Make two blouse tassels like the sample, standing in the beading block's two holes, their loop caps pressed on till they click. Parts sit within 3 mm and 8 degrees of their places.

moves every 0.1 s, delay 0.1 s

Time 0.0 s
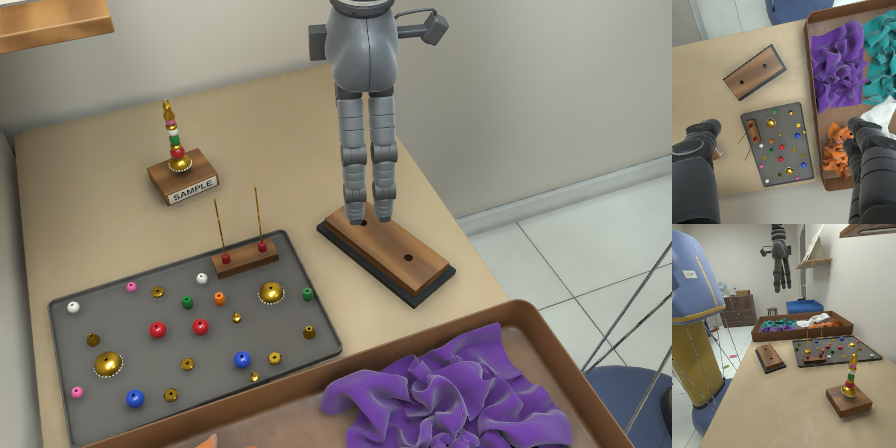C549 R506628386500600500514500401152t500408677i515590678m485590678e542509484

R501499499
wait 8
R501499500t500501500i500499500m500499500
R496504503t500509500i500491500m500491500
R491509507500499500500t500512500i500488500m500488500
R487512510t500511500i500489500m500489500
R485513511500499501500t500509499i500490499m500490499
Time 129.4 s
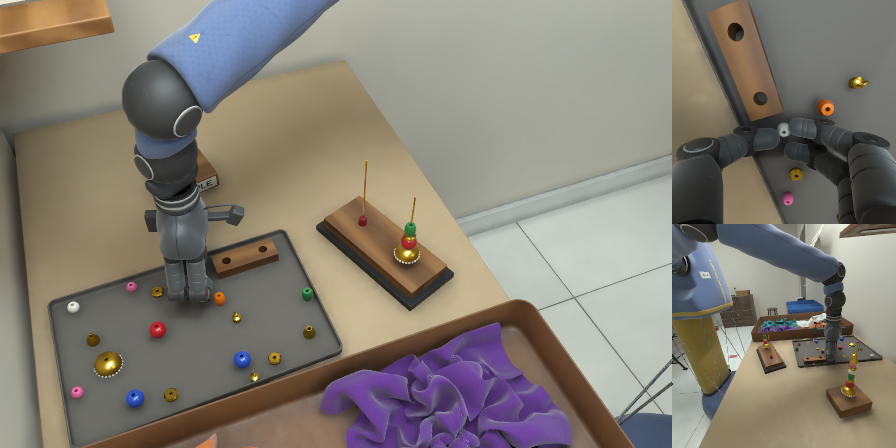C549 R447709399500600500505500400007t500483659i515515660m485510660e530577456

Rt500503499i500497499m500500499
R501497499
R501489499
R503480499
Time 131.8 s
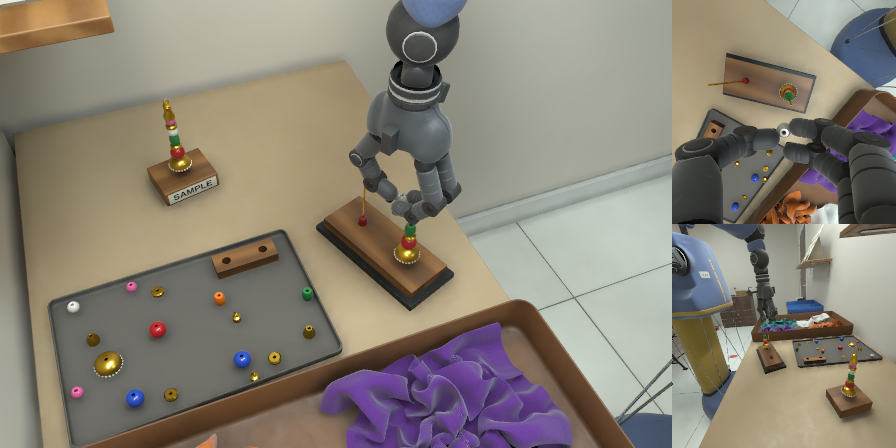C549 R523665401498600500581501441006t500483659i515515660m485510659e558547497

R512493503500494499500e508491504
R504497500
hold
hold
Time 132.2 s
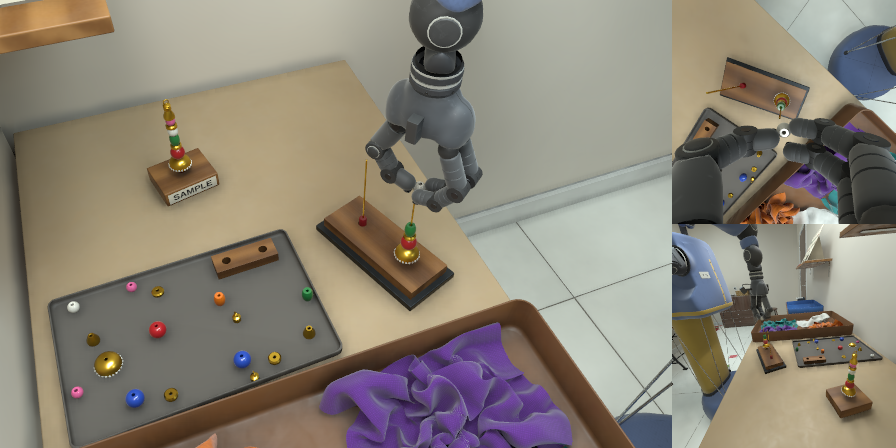C549 R528662403499600500585500447006t500483659i515515660m485510659e561543500

R500502502500500499500
R500505504500500498500
R500505504
R500504502
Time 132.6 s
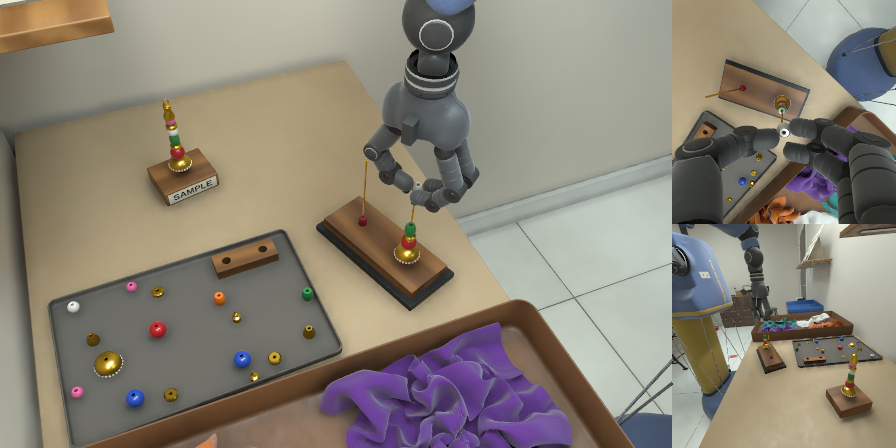C549 R527664404501600500585499447006t500483659i515515660m485510659e562544500

R500503500
R501503499
R501503499
R501504499
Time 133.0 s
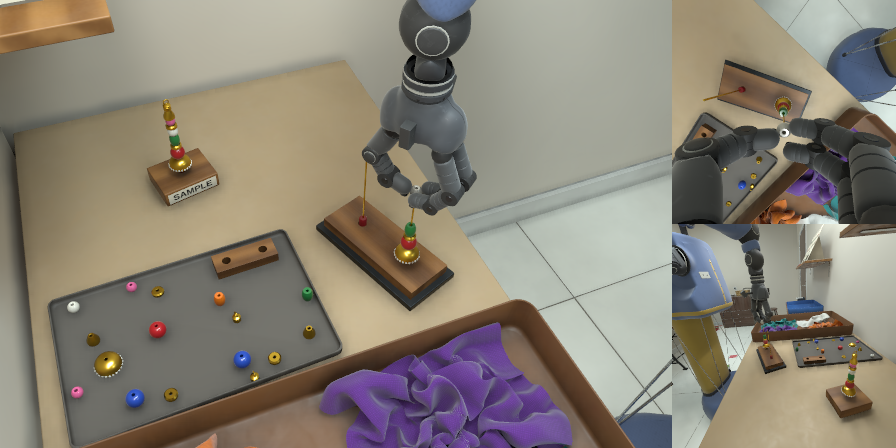C549 R527667405501600500585499447006t500483659i515515660m485510659e561546500

R501505499
R501507499
R501514499
R501522499e495513499
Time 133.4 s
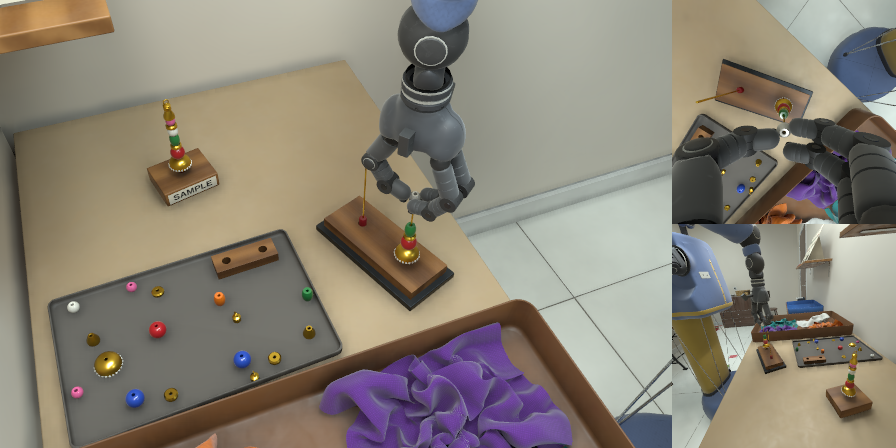C549 R527671405501600500585499447006t500483659i515515660m485510659e560549500

R501526499e494514498
R502525500e495515499
R502514499
R502503499
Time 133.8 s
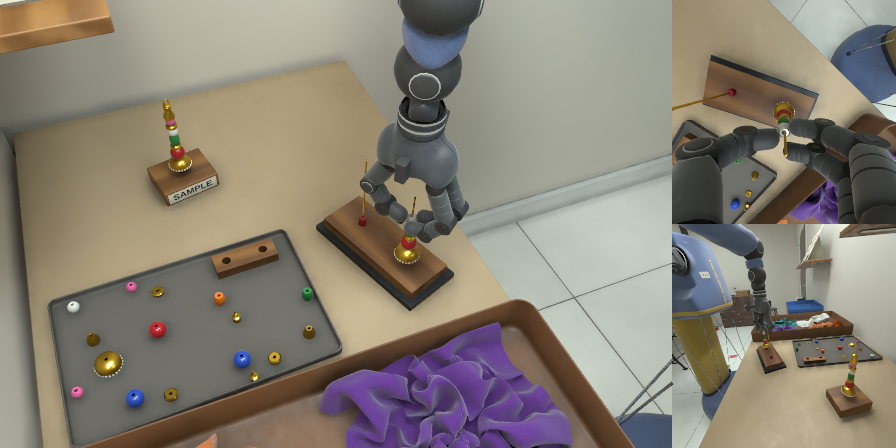C549 R527681405502600500585498447006t500483659i515515660m485510659e557553499

R501498499
hold
hold
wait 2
R500499499
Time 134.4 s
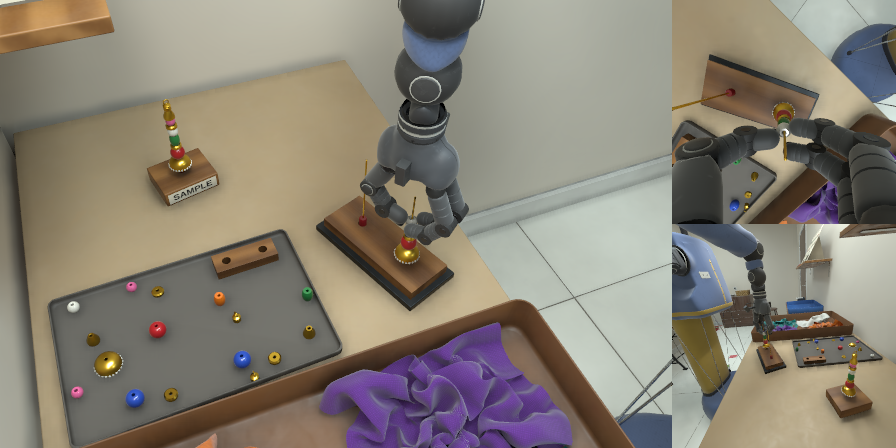C549 R527682405501600500585499447006t500483659i515515660m485510659e557553499

hold
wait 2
Rt500501500i500498499
Rt500499500i500499500
Rt500498500i500502500m500502500
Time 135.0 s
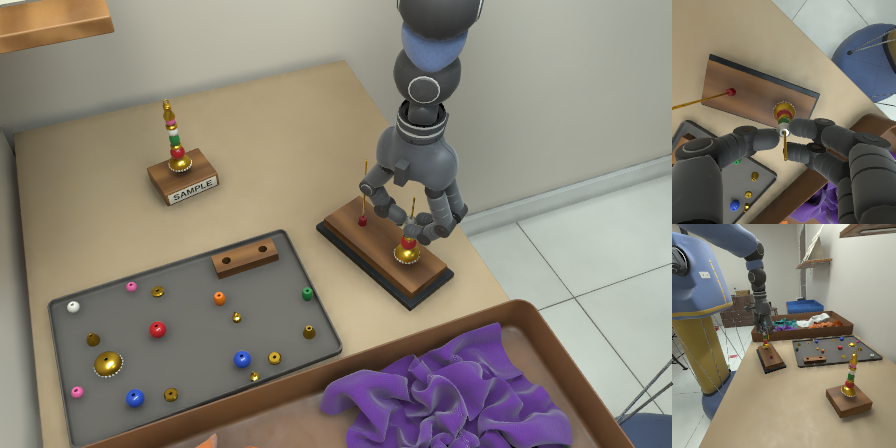C549 R527682405501600500585499447006t500483659i515515660m485510659e557553499

Rt500497500i500503500m500503500
Rt500496500i500505500m500505500
Rt500498500m500507500
Ri500502500
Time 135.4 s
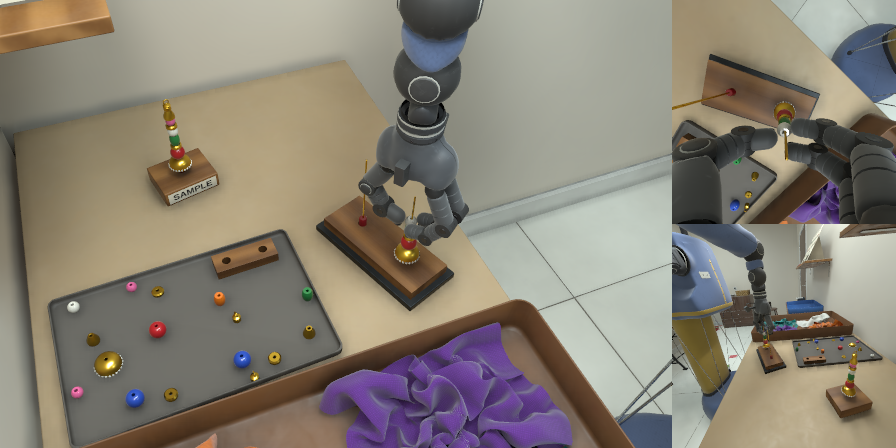C549 R527682405501600500585499447012t500480659i515517660m485513659e557553499

Rm500504501
R501493499
R501484499
R502472499
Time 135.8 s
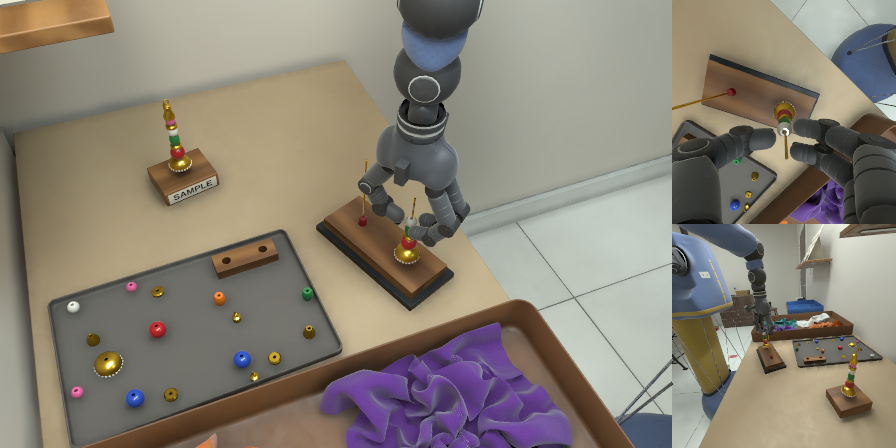C549 R527681405501600500585499447016t500480659i515519661m485518660e557553499

R502462499e510483506
R496462495500497500500e506481499
R485470489500491500500e498483490
R474484482500486499500
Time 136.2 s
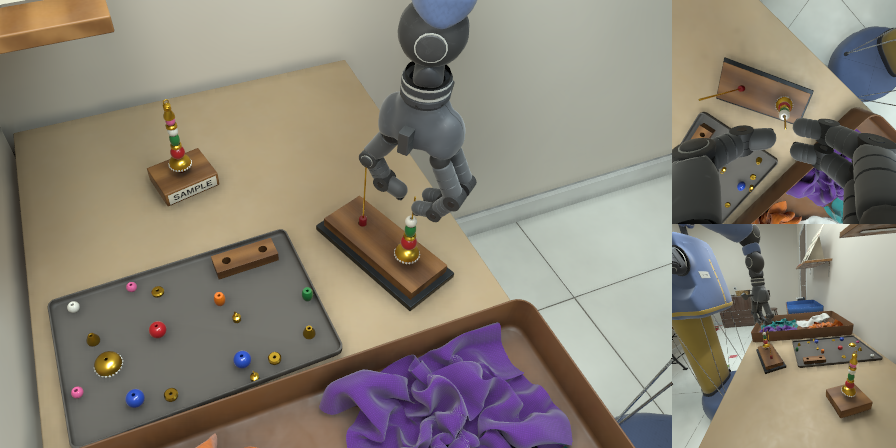C549 R525665403501600499587499450017t500480659i515519661m485518660e560544498

R466501476501483500500
R463513474501482501500
R463516474500482501500e475505466
R463515475500482501500e477504467
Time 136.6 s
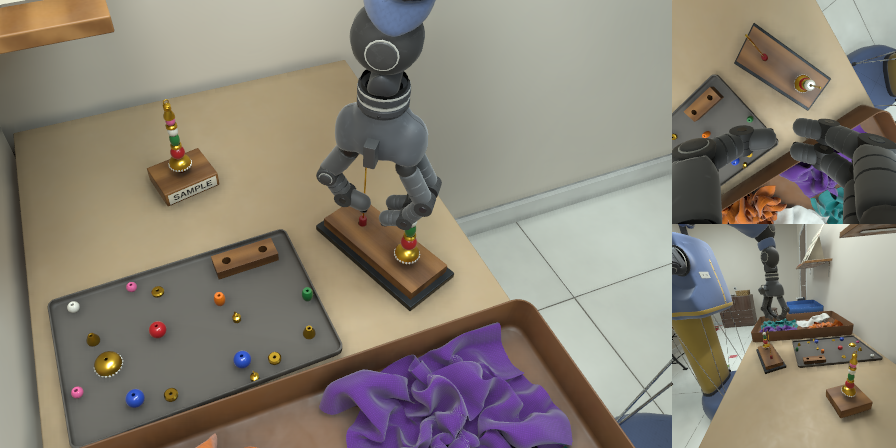C549 R512666394502600500596498471017t500480659i515519661m485518660e552543487

R463514475500482501500e478506467
R464515475500483502500e479508466
R463515475500483502500e480509465
R463515475500482501500e481510465
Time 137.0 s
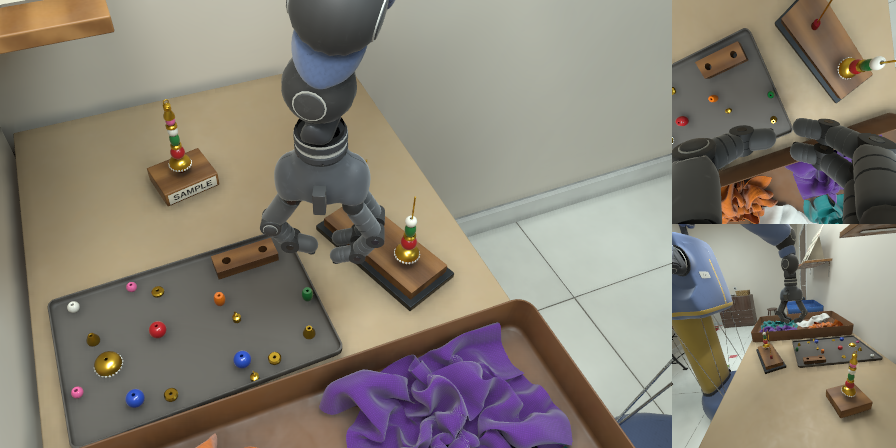C549 R493674382502600500600498501017t500480659i515519661m485518660e540546466

R462515474500482501500e482509463
R462515474499482502500
R463515475500482502500
R463515475500483502500
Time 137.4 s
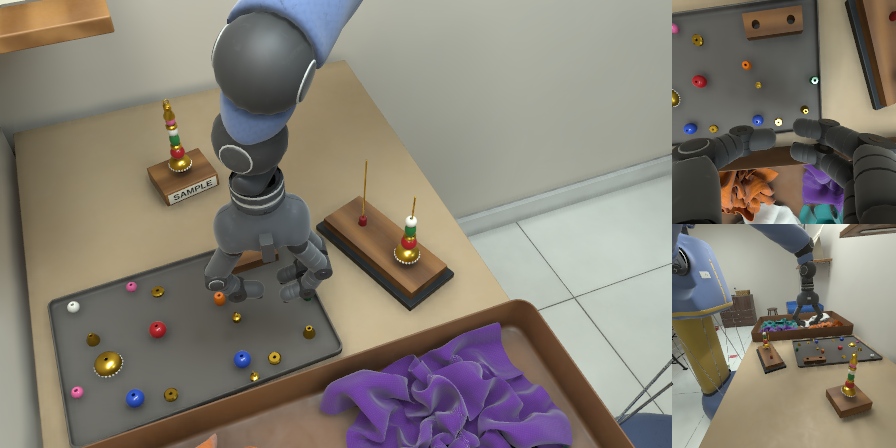C549 R475681371502600500596498529017t500480659i515519661m485518660e532549448

R463515474500483502500
R463515475500482502500e488513455
R462515475499482502500e488522456
R464516476500483502500e489531460
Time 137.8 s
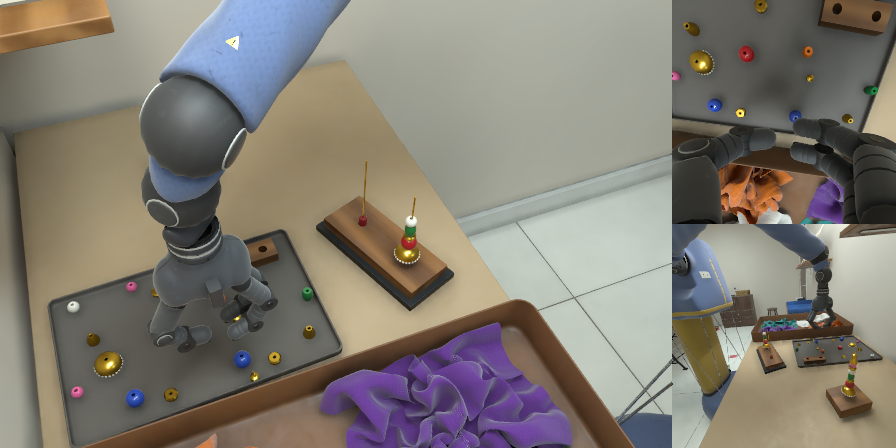C549 R458688359501600500584499554017t500480659i515519661m485518660e527556428

R469522480500484502500
R477524485500486502500
R488522492500490502500e495530481
R497516497500494501500e497526496
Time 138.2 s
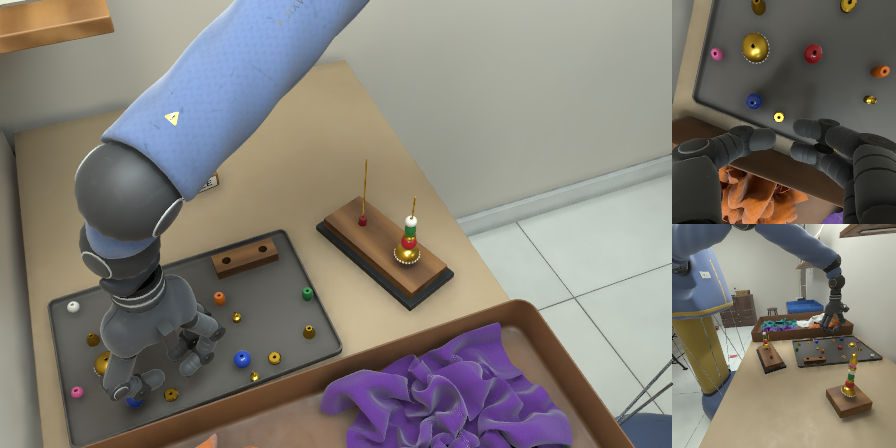C549 R446697351501600500571499570017t500480659i515519661m485518660e524564416

hold
R501500500
hold
hold
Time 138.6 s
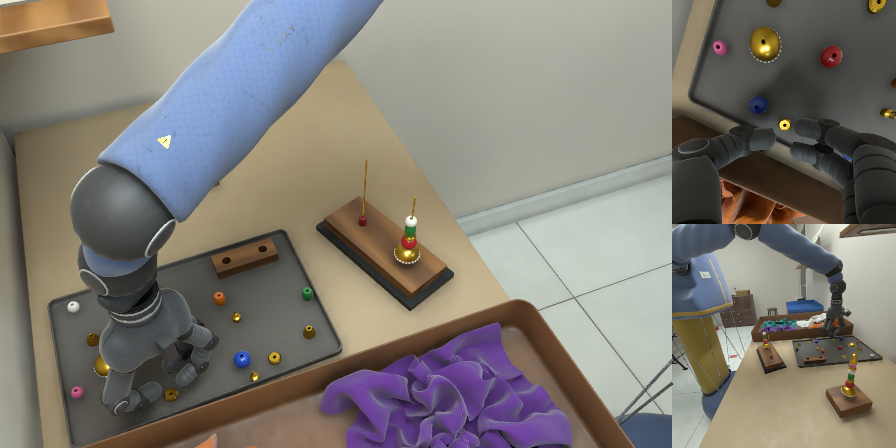C549 R445701351500600500567500574017t500480659i515519661m485518660e523570416

hold
hold
R502499500
hold
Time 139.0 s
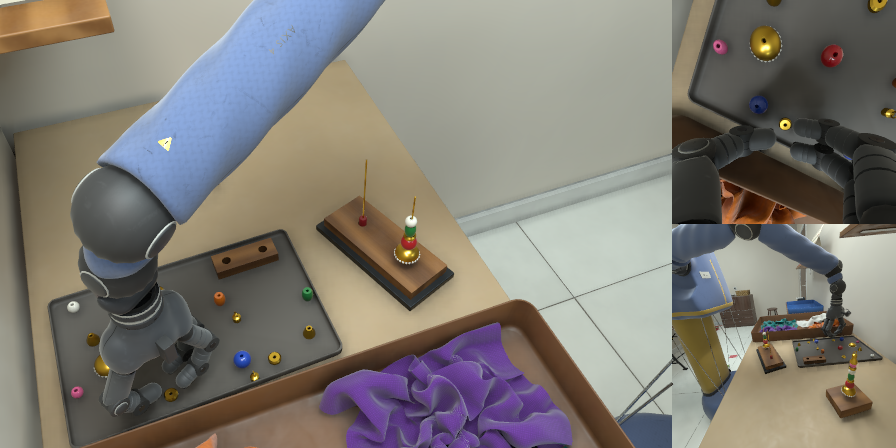C549 R445701351500600500567500574017t500480659i515519661m485518660e523570415

hold
hold
R500503499
R499508499
R500511500
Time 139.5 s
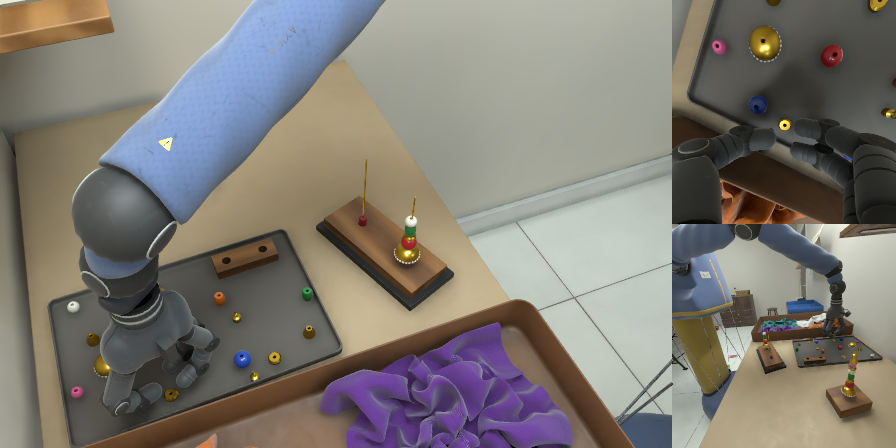C549 R445702351500600500567500574017t500480659i515519661m485518660e523570415

R501512500
R501511499
R501509499
R501505500
